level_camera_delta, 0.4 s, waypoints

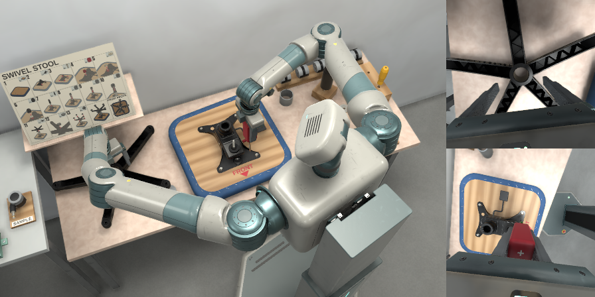R 37 1535 933, 0 100 0, 45 0 -90, 42. L -501 1693 869, 0 100 0, 81 0 58, 122. Base. Camera 1784, -3 87 49, 100 4 0

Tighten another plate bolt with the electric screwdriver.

R412502461500500500490 L499501500 B500500500
